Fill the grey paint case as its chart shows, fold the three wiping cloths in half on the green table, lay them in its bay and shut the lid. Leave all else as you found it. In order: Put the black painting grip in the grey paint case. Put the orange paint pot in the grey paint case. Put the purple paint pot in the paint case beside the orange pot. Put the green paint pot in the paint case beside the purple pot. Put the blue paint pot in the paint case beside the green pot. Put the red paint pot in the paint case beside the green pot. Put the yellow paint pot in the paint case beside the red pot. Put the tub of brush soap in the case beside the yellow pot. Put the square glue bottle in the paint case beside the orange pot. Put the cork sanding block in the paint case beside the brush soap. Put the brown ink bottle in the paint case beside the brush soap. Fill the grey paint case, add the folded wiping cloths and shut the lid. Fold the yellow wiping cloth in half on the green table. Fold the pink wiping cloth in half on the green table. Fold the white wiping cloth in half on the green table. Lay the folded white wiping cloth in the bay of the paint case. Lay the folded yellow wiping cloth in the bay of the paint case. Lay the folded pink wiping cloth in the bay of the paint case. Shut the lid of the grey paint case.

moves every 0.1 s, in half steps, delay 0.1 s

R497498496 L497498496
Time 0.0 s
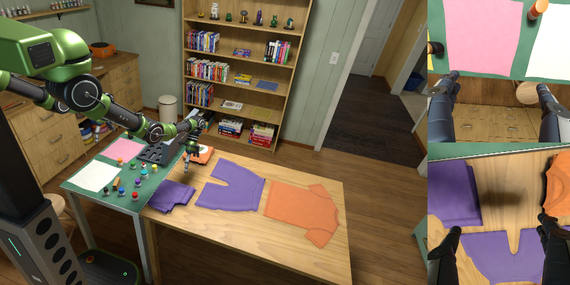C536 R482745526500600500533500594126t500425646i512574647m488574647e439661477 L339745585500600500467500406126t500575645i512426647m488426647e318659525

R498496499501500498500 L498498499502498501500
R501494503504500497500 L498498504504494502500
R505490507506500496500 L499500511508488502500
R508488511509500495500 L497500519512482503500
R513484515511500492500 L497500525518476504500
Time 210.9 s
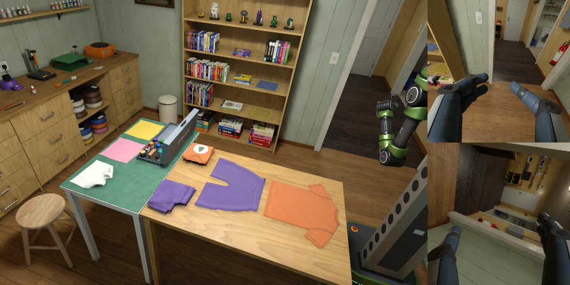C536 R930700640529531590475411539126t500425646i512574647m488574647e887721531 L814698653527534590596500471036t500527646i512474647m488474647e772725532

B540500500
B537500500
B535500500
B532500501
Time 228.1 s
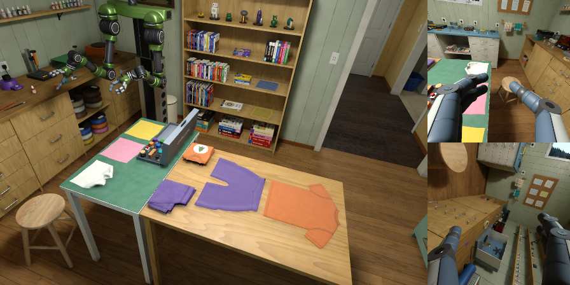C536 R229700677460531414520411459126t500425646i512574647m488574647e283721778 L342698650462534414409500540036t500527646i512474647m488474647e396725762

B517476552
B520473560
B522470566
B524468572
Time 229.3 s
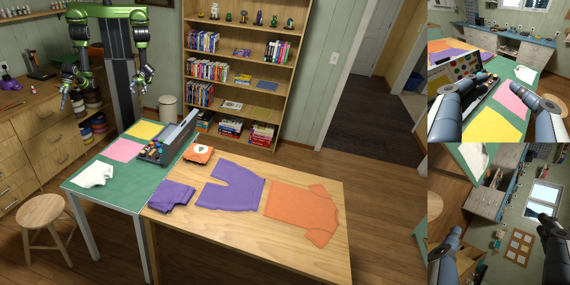C536 R278700605520531407541411478126t500425646i512574647m488574647e262721722 L384698651521534408402500478036t500527646i512474647m488474647e364725774

B528462584
B527464581
B525466577
B524468572
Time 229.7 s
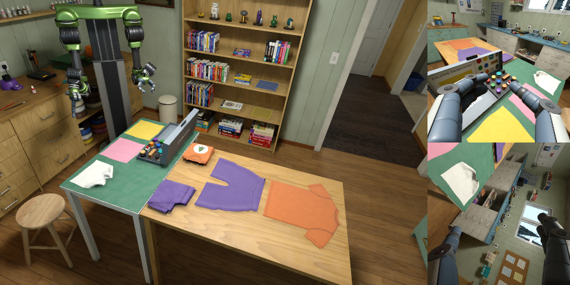C536 R306700588541531414544411489126t500425646i512574647m488574647e263721698 L399698658542534416410500456036t500527646i512474647m488474647e350725773

B522470566
B519472560
B516475553
B514479546
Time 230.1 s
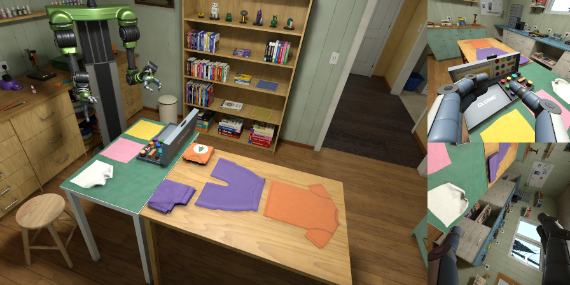C536 R331700580556532423546411497126t500425646i512574647m488574647e269721680 L409698666556534425420500440036t500527646i512474647m488474647e340725770

B512483537
B509487529
B506491520
B503495511
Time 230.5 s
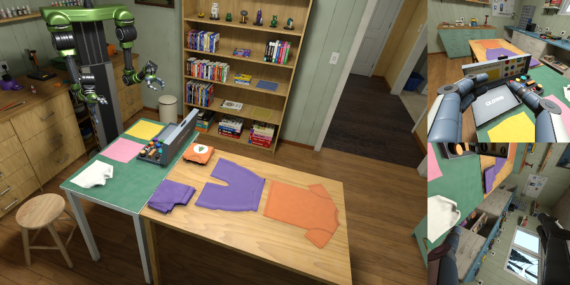C536 R345700578563531429546411501126t500425646i512574647m488574647e274721670 L414698671564534431426500432036t500527646i512474647m488474647e334725767

B502496506
B503491513
B505481528
B509470544
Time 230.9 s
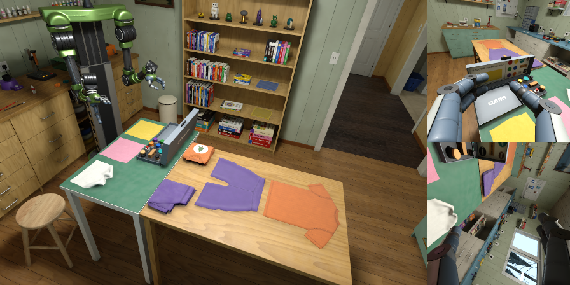C536 R349700578566531431546411503126t500425646i512574647m488574647e275721667 L416698674566534433429500430036t500527646i512474647m488474647e332725766

B512462557
B515455567
B516451574
B518449577
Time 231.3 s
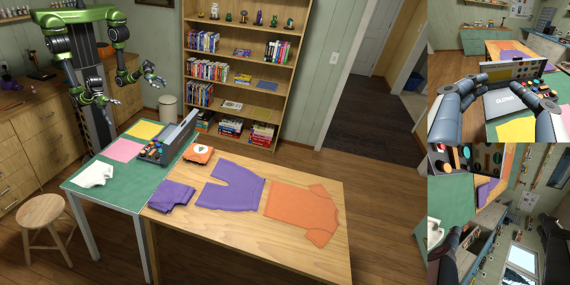C536 R364700576575531441545411509126t500425646i512574647m488574647e278721653 L416698680575534443439500421036t500527646i512474647m488474647e321725760

B518450577
B517452574
B515457567
B512464556
